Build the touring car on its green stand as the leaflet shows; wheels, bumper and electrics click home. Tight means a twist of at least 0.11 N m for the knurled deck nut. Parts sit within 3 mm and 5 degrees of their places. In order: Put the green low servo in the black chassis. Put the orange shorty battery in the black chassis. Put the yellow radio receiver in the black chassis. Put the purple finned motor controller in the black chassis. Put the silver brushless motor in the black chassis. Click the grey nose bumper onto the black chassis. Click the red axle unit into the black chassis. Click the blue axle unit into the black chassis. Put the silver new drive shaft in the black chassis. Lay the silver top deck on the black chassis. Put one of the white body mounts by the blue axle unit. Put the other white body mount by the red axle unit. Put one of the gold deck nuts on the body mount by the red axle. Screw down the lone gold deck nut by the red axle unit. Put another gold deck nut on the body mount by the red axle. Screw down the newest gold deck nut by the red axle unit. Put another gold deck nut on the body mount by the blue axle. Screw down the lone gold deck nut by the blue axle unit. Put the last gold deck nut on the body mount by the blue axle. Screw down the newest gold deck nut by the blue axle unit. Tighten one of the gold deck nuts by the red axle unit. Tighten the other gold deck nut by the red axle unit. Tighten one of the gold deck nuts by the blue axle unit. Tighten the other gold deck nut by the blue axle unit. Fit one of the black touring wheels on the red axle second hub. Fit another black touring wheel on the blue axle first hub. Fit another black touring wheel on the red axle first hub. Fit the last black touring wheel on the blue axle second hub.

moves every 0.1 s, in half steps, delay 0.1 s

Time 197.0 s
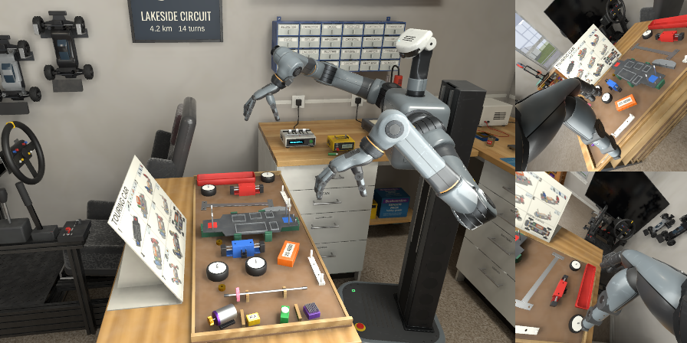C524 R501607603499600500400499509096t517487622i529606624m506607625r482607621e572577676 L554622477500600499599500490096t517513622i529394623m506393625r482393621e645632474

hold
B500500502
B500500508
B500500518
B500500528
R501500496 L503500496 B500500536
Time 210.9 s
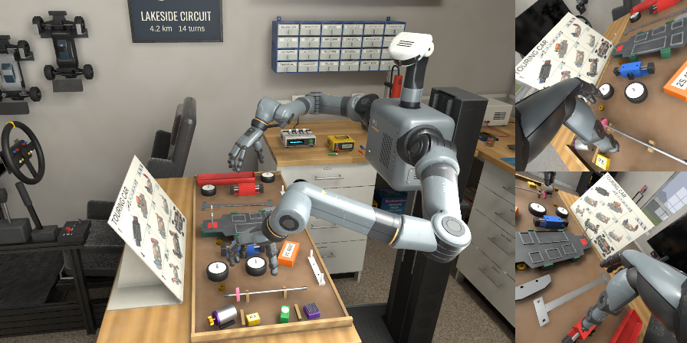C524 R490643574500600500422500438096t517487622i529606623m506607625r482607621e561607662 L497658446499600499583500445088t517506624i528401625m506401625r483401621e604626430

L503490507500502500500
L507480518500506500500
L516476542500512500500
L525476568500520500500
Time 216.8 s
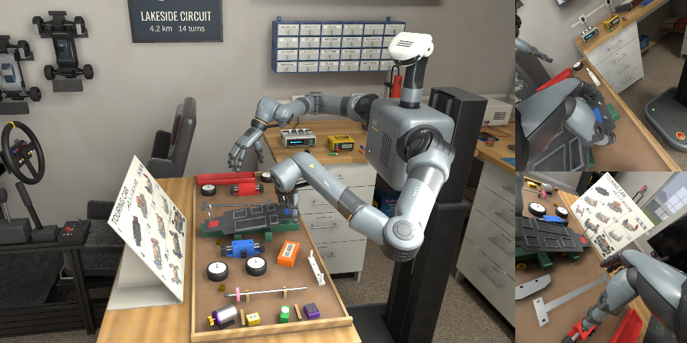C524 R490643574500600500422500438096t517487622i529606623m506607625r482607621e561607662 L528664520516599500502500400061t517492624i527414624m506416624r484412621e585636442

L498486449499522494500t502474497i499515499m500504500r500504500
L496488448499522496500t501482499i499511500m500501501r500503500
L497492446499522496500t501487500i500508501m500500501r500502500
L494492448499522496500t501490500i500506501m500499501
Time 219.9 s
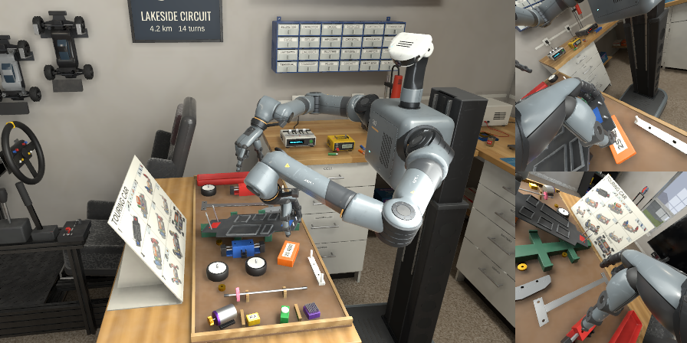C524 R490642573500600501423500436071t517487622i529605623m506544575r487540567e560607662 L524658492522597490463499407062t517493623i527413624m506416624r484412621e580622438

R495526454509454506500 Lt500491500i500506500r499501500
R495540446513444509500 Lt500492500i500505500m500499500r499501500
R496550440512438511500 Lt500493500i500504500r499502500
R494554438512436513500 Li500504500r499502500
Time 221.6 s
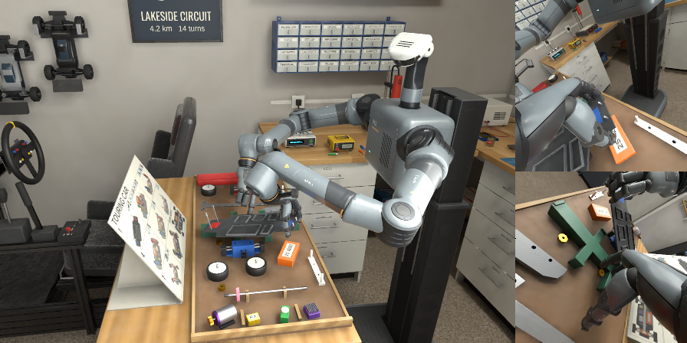C524 R486671544473596506515511402071t517487622i529605623m506544575r487540567e544620637 L524659492522597491463500407063t517494623i527412625m506415624r484412621e580622438

R498530498498500498500 Lt501485500i500509500r499503500
R499528496 Lt501486500i500508500r499502500
R495518495 Lt500488500i500507500r499502500
R491508494 Lt500489500i500507500m500501500r499502500
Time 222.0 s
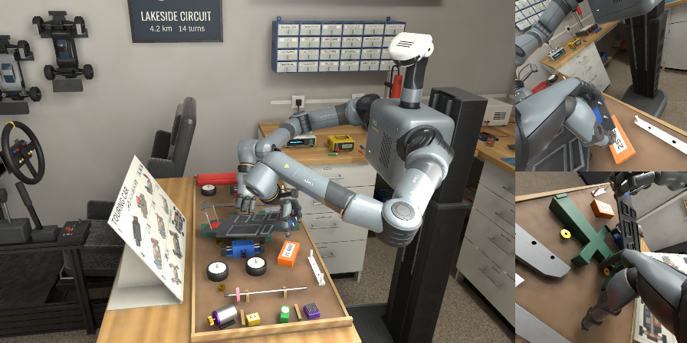C524 R486677544475597506515510402071t517487622i529605623m506544575r487540567e544622636 L524659492522597491463499407062t517493624i527413625m506416624r484412621e580622438

R489502496 Li500507500r499502500
R490500500i500501500 Li500507500r499502500
R492500509 Lt501488500i500507500r499502500
R495500515 Lt501487500i500507500r499502500
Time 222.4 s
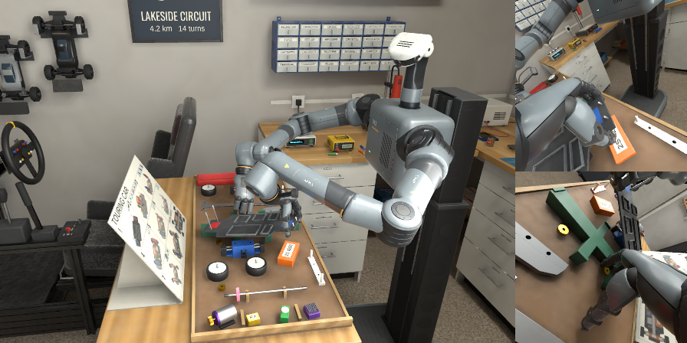C524 R484678543475597506515510402070t517487622i529605624m506544575r487540567e543623634 L524659492522597491463499407062t517493624i527413624m506416624r484412621e580622438

R496500520 Li500507500r499502500
R496498518 Li500507501r499502500
R499498516 Li500508501r499502500
R502500511 Li500508500r499503500
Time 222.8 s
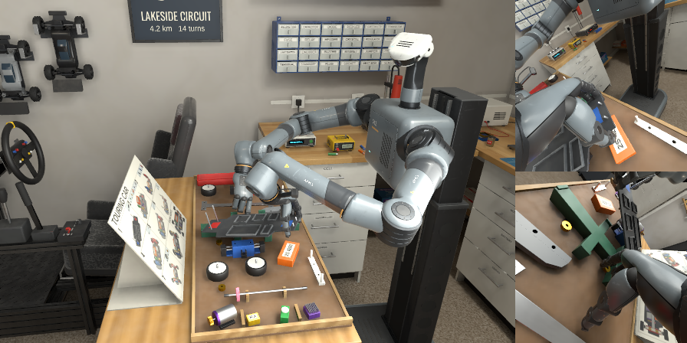C524 R483678546474597506515510402071t517487622i529606624m506544575r487540567e544623636 L524659492522597491463499407062t517493624i527413625m506416624r484412621e580622438

R508500502 Lt501483499i500511500m500503500r499503500
R510500490 Lt501477498i500514499m500504499r499504500
R508500479 Lt501478498i500513499r499504500
R504500472 Lt501480499i500511500m500502500r499503500
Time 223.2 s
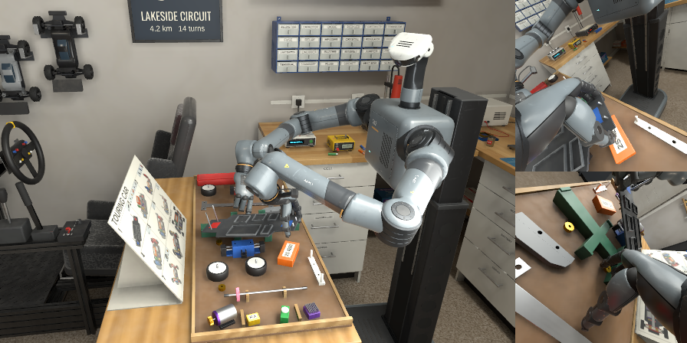C524 R484678547474597506515510402071t517487622i529606624m506544575r487540567e545623637 L524659492522597491463499407061t517493624i527413625m506417624r484412621e580622438

R500500482 Lt501484499i500508500m500501500r499503500
Lt501488499i501506500m500499500r499502500
Lt501491500i501505500r499502500
R500498500 L502498502i501505500m500499500r499502500
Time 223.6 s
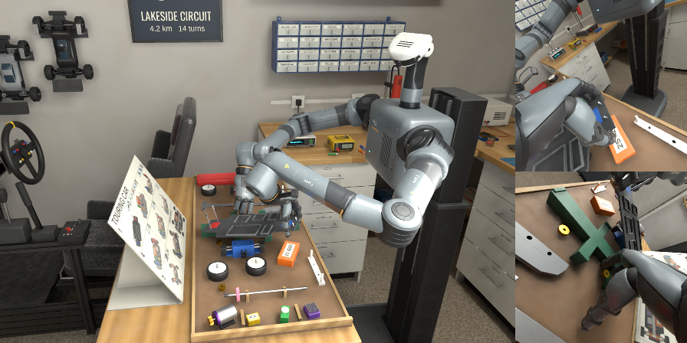C524 R484678543474597506515510402070t517487622i529605624m506544575r487540567e543623634 L524659492522597491463500407061t517493624i527413624m506417624r484412621e580622438

Lt501492500i501505500r499502501
Li501505500r499501501
R498500500 Lt501490500i501506500m500501500r499502500
R493498496 Lt501489500i500507500r499501500
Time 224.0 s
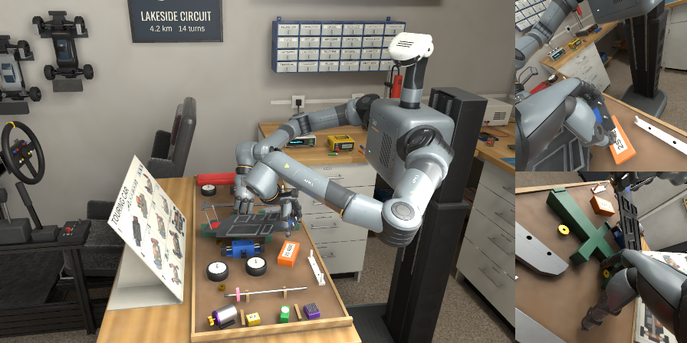C524 R484678543474597506515510402070t517487622i529605624m506544575r487540567e543623634 L524659492522597491463500407063t517494623i527413624m506416624r484412621e580622438

R490498498 Li501506501r499501500
R493498503 Li501506501r499501500
R498500510 Lt501490500i501506500r499501500
R501500516 Lt501488500i500508500r499501500
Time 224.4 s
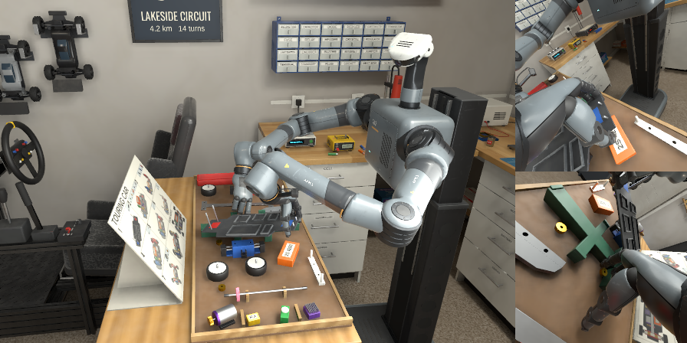C524 R483678543475597506515510402071t517487622i529605624m506544575r487540567e543623633 L524659492522597491463500407062t517493623i527412625m506416624r484412621e580622438

R500500518 Lt501484500i500510500m500502500r499502500
R500500518e505492515 Lt501485500i500509500r499502500
R501500516 Lt501486500i500508500r499502500
R504498513 Li500508500m500501500r499502500
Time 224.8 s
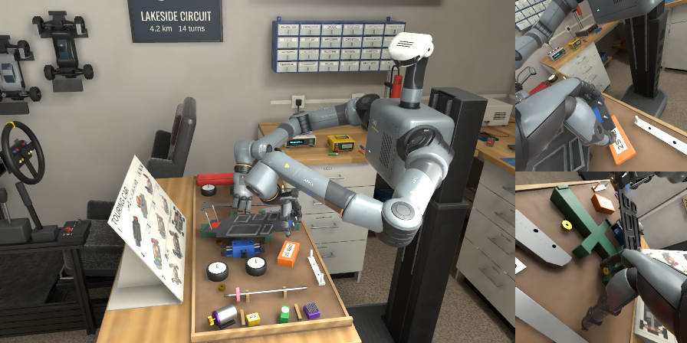C524 R483678547474596506515510402071t517487622i529605624m506544575r487540567e544622636 L524658492522597491463499407062t517493624i527413625m506416624r484412621e580622438

R505500503 Lt501486499i500509500r499502500
R508500489 Lt501485499i500509500r499502500
R504500478 Li500509500r499502500
R497498473 Lt501486499i500508500r499502500
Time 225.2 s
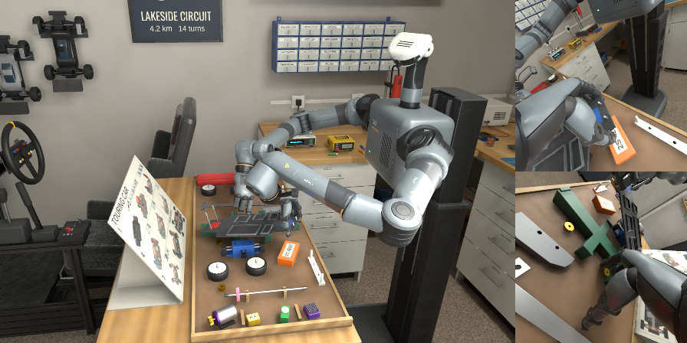C524 R484678547474597506515510402071t517487622i529605624m506544575r487540567e544622637 L524659492522597491463499407062t517493624i527413625m506416624r484412621e580622438

R488500477 Lt500487499i501508500r499502500
R482500486 Lt500489500i501507501r499502500
R485500493 Lt500490500i501506500r499501500
Lt501492500i501505500m500499500r499501500
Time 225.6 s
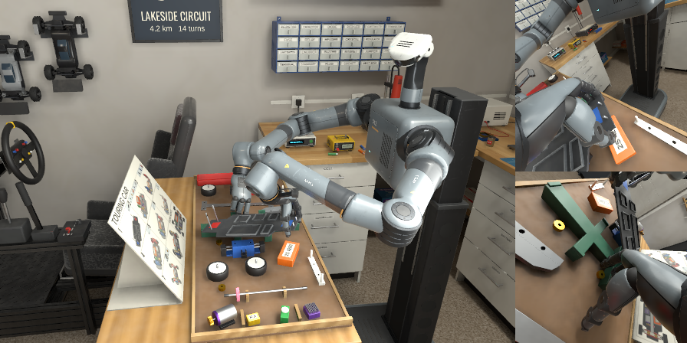C524 R481678543475597506515510402070t517487622i529605624m506544575r487540567e542622633 L524659492522597491463499407062t517493623i527413625m506416624r484412621e580622438

Lt501490500i501507500r499501500
R500498500 Lt501488500i501507500m500501500r499501500
Ri500502499 Li501507500r499501500
Lt501487500i500508501r499502500
Lt501488500i501507501r499502500
R497500505i500503499 Lt501489500i501507500r499502500
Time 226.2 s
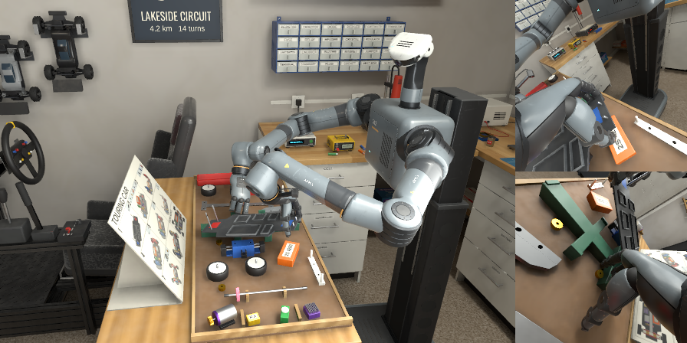C524 R481678542475597506515510402070t517487622i529604624m506544575r487540567e542622632 L524659492522597491463499407062t517493624i527413625m506416624r484412621e580622438

R491502513 Lt501487500i500509500r499502500
R492502519i500501500 Lt501481498i500512499m500503499r499503500
R495500524 Lt501481499i500511500r499502500
R497498524i500498501 Lt501483499i500510500r499502500
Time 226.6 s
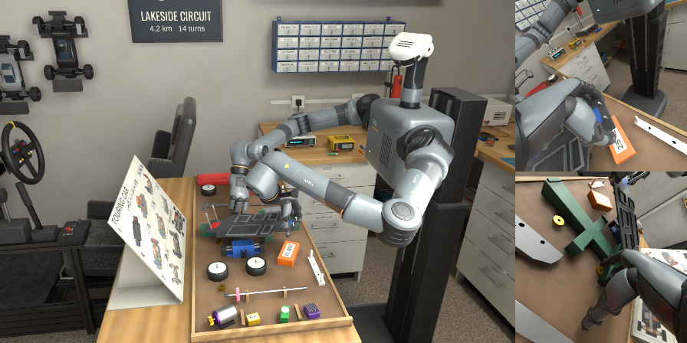C524 R479678545475597506515510402072t517487622i529607623m506544575r487540567e542622633 L524659492522597491463500407062t517493624i527413625m506417624r484412621e580622438

R497500524 Lt501487500i501507500m500501500r499501500
R495500524 Lt501490500i501506500m500499500r498501500
R495500524 Lt500492500i501505500m500498500r499501500
R495500524 Lt500493500i501504500r499501500
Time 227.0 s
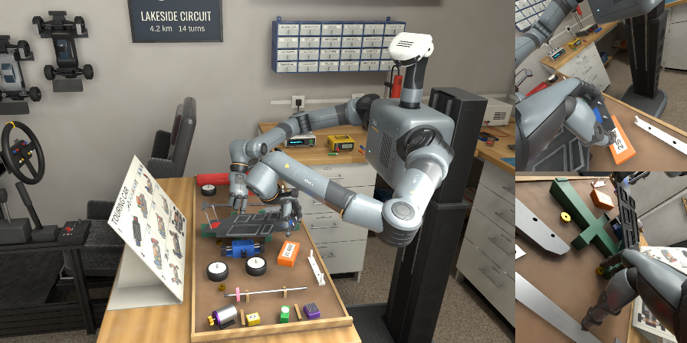C524 R478678550474596506515510402071t517487622i529605624m506544575r487540567e544622636 L524659492522597491463499407062t517493624i527413624m506417624r484412621e580622438

R495500525 Lt500491500i501506500m500501500r499501500
R495500525 Lt501487500i500508500r499502500
R497500526 Lt501485499i500509500m500503500r499502500
R497500526 Li500509500m500502500r499502500
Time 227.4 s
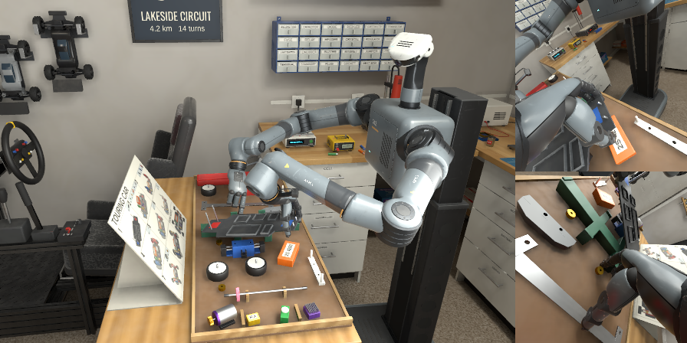C524 R477678555474596506515510402071t517487622i529605624m506544575r487540567e545622639 L524659492522597491463499407062t517493624i527413624m506416624r484412621e580622438

R497500524 Lt501487499i500508500r499502500
R497500514 Lt501489500i501507500m500501500r499502500
Lt501492500i501505500m500499500r499501500
R500498500 Lt500494500i501504500r499501500
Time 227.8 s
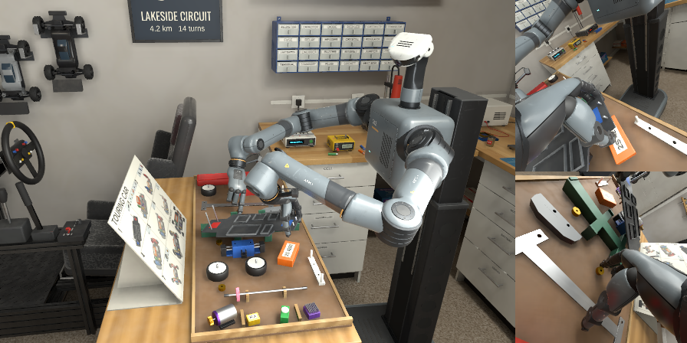C524 R477678560474597506515510402071t517487622i529605624m506544575r487540567e546621641 L524659492522597491463499407061t517493623i527413624m506417624r484412621e580622438

Lt500495500i500503500r499501500
Lt500494500r499501500
R500498498 Lt500492500i500505500r499501500
R501492496 Lt501490500i500506501m500501500r499501500
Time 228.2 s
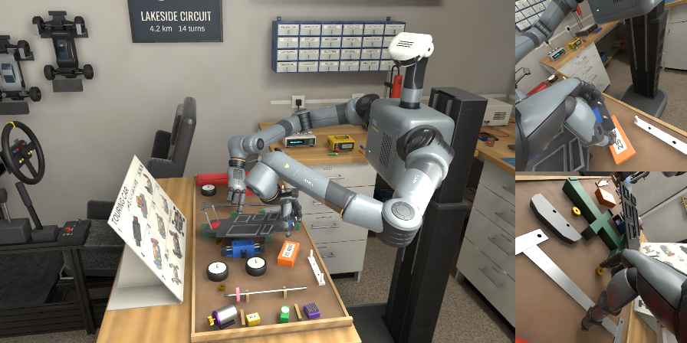C524 R477678560474597506515510402071t517487622i529605624m506544575r487540567e546621641 L524659492522597491463499407063t517494623i527413624m506416624r484412621e580622438

R501484496 Li500506501r499501500
R500470498t500503501i500498501e497482505 Li500506500r499501500
R502446500t500508502i499492501e496472509 Lt501489500i500507500r499502500e500494498
R502420500t500512502i499489501e496466509 Lt501486500i500508500m500502500r499502500
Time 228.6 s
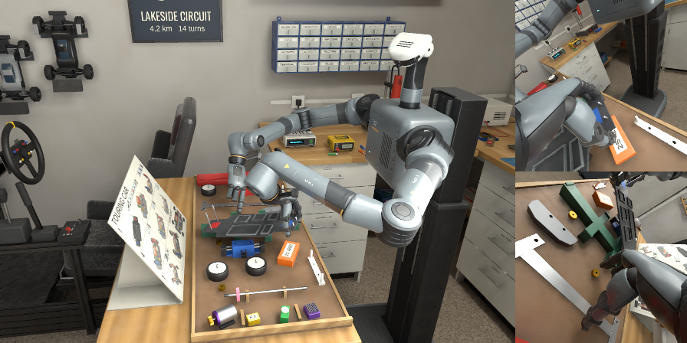C524 R477673559474596506515510402069t517488622i529604624m506544575r487540567e546619641 L524659492522597491463500407062t517494623i527413625m506416624r484412621e580622438

R504398499500498500500t500510501i499488500e493456507 Lt501487500i500507500m500501500r499502500
R507384495500496500500t500511500i499489500 Lt501488500i500507500r499502500
R512378492498490498500t500510500i499488500 Lt500490500i500506500r499502500
R523380488499482494500t500510500i499488500 Li500506500r499502500
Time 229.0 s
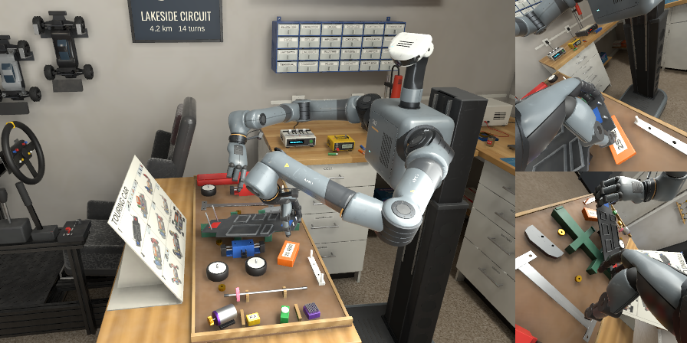C524 R478651558474596505517510402047t517502624i527589625m506544575r487540567e544611643 L524659492522597491463499407062t517493624i527413624m506416624r484412621e580621438

R537386481500472492500t500511500i499488500 Li500506500r499502500
R551396471500462490500t500510500i499488500 Lt501490500i500506500r499502500
R565418462501450486500t500509500i500495500
R577444454501442484500t500508500i500495500e474476448
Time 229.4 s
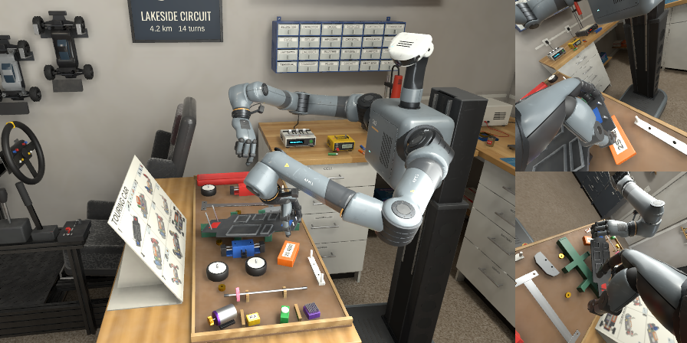C524 R487627554479598500540508409028t517514624i526574625m506544575r487540567e541602639 L524659492522597490463499407062t517493624i527413624m506416624r484412621e580621438

R584482450504436482500t500507500i500497500e476488446
R583518452506436483500t500506499i499488498m500500499r500500499
R577556454507440485500t500500499i500499500r500500501
R566584458507448487500t500501500r500500501
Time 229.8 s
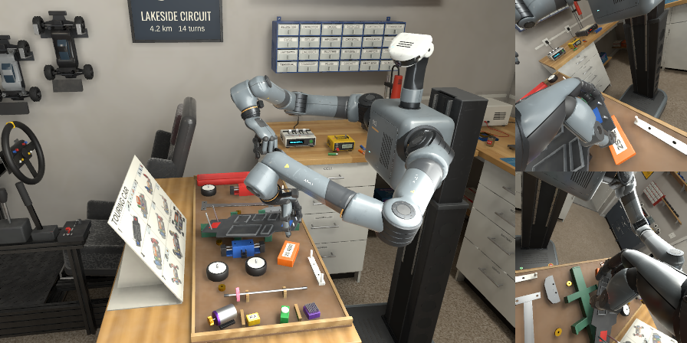C524 R504626544492600496577504436016t517522624i525566624m506544575r487540566e536600629 L524659492522597491463499407062t517493624i527413624m506416624r484412621e580621438

R553604468506460489500r500500501
R537614479506470493500m500500501e500546471 Li501506500r499501500
R523620486503480496500e504546480 Li501506500r499501500
R516618493500490498500e506546489 Li501506501r499501500
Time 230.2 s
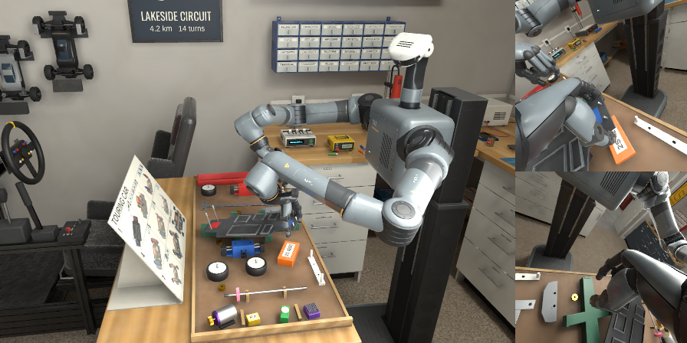C524 R515649537499600499592501460018t517522624i526570625m506544575r487540567e535609620 L524658492522597491463499407062t517493624i527413624m506416624r484412621e580621438

R509606496500496500500e509546494 L500500500i501506501r499502500
R502590498500498500500e509540494 Li501506500r499502500
R500562500 Lt501487500i500508500r499502500
R502538500 Lt501482499i500511500m500502500r499502500
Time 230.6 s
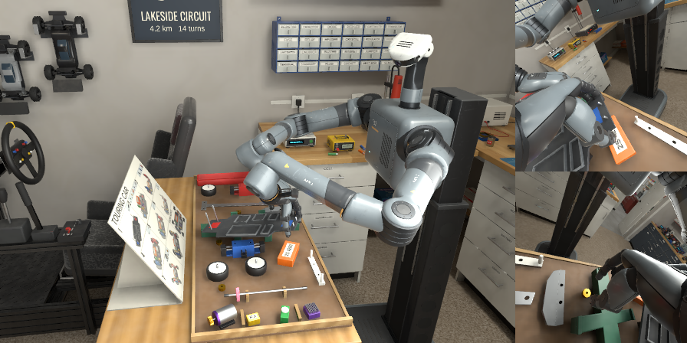C524 R516671536500600500593500464018t517522624i526570625m506544575r487540567e537620617 L524659492522597491463500407062t517493624i527413625m506416624r484412621e580621438

R500516500 Lt501483499i500510500r499502500
R500506502 Lt501485499i500509500r499502500
Lt501487500i501508500m500501500r499502500
Lt501489500i501507500r499502500
R502502500 Lt500491500i501505500m500499500r499502500
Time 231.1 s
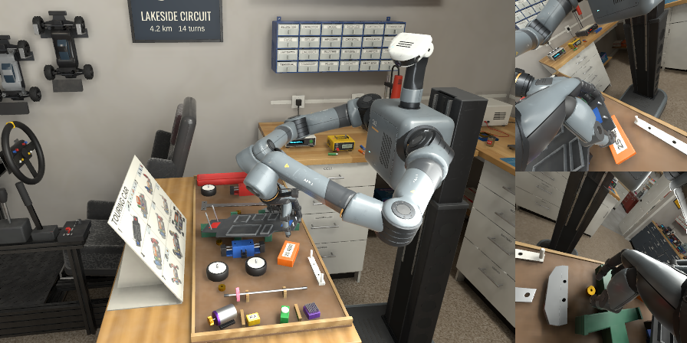C524 R516674536500600499593500464018t517522624i526570625m506544575r487540567e537621617 L524659492522597491463499407061t517493624i527413625m506417624r484412621e580621438

R502516500 Li501505500r499501500
R502530500 Lt501490500i501506500r499502500
R502532500 Lt501487499i501508500m500501499r499502500
R500524500 Lt501486499i501508500m500502499r499502500
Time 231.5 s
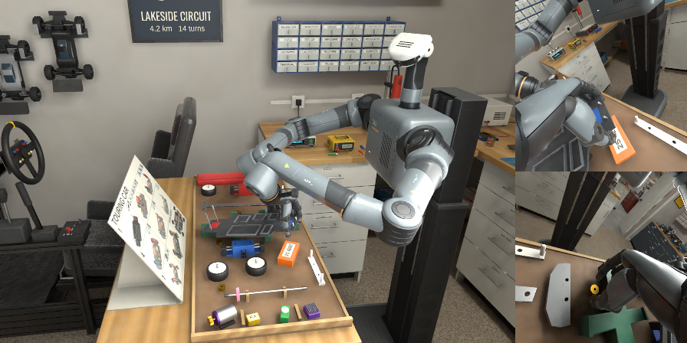C524 R517678537500600499593500464018t517522624i526570625m506544575r487540567e538623617 L524659492522597491463499407062t517493624i527413624m506416624r484412621e580621438

R500514500 Li501508500r499502500
Lt501488500i501507500m500501500r499502500
Lt501491500i501505500m500500501r499501500
Rt499507500i499494500 Lt500493500i501504500m500499500r499501500
Rt500511500i499489500 Lt500494500i500504500m500499500r499501500
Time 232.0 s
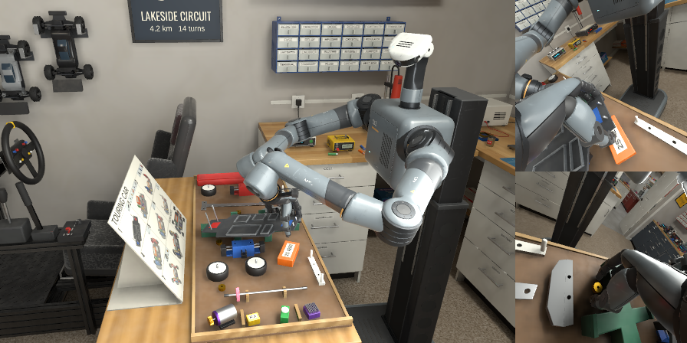C524 R517680536499600499593500464018t517522624i526570625m506544575r487540567e538624617 L524659492522597491463499407062t517493623i527413624m506416624r484412621e580621438

Rt500505499i500495499m500500499r500500499 Lt500495500i500504500r499501500
Rt501510498i499491498m500500497r500500497 Lt501493500i500505500r499501500
Rt501513496i499489496 Lt501491500i500506500m500501500r499501500
Rt501512497i499490497m500500497r500500497 Lt501489500i500506500r499502500
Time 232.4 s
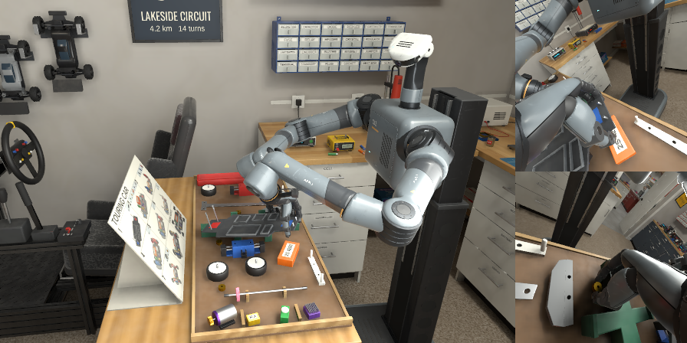C524 R517680536499600499593500464007t517530623i525562624m506544574r487540566e538624617 L524659492522597491463499407063t517494623i527413624m506415624r484412621e580621438

Rm500500497r500500497 Li500506500r499502500
Ri499491497m500500497r500500497 Lt501490500i500505500r499501500
Rm500500497r500500497 Lt501492500i500505500r499501500
Rm500500497r500500497 Li500504500r499501500
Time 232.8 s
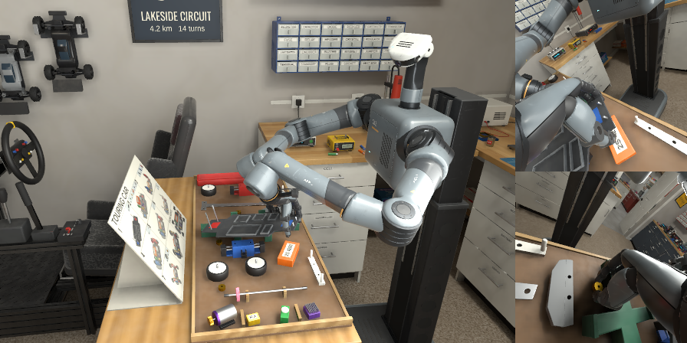C524 R517680537500600499593500464004t516532623i525561624m506544570r487540562e538624617 L524659492522597491463499407062t517493623i527413624m506416624r484412621e580621438

Lt500493500i501504500r499501500
R500494500m500500497r500501497 Li500504500r499501500
R500484500 Lr499501500
R496464501500502500500t503509498m500500497 Lr499501500
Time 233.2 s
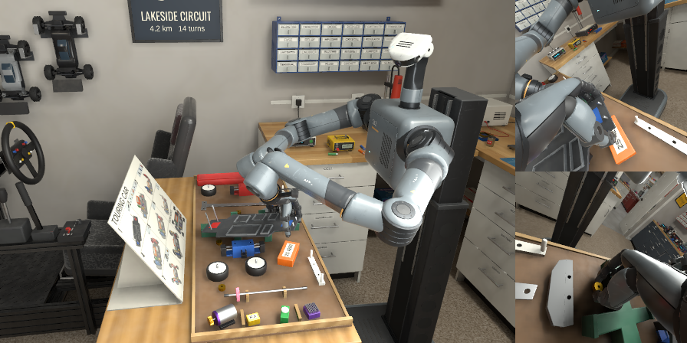C524 R517680536500600499593500464004t516532623i525561624m506544567r487541559e538624617 L524659492522597491463500407063t517494623i527413624m506416624r484412621e580621438

R489444504500506500500m500501498r500501499
R469440510500516500500
R443450517502532500500e493468513
R416468522500546500500 Lr499501500
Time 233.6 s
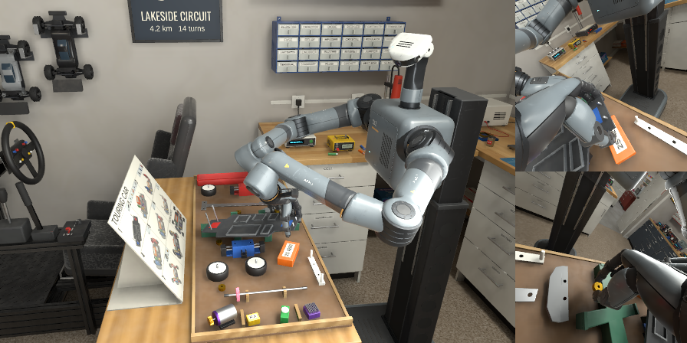C524 R513670537499600499591500458004t516532623i525561624m506545564r487542557e537620618 L524659492522597491463500407063t517494623i527413624m506416624r484412621e580621438

R396488528500556500500 Lr499501500
R390508531500560500500 Lr499501500
R387518532500562502500 Lt501493500r499501500
R390526531500562502500
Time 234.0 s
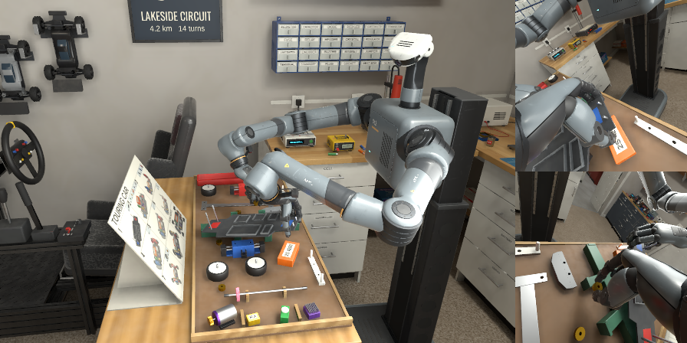C524 R493667543500600500568500427004t516532623i525561624m506545564r487542557e536617620 L524659492522597491463499407063t517494623i527413624m506416624r484412621e580621438

R390534529500560502500e495494476
R401538527500554502500
R416540522500546502500
R442538515500532502500
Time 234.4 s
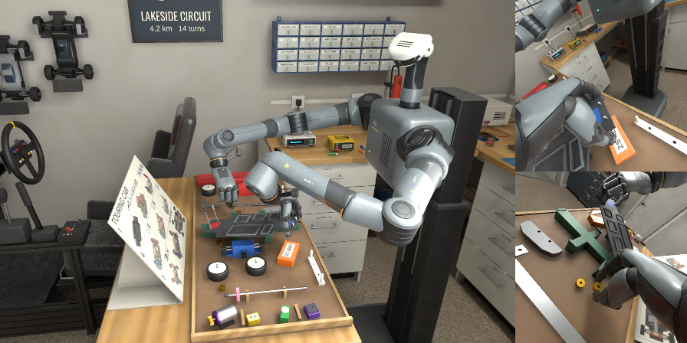C524 R470673549501600500531500405004t516532623i525561624m506545564r487542557e535616614 L524659492522597490463499407063t517494623i527413624m506416624r484412621e580621438

R470530508501518504500
R489520504
R498512502
R498504500
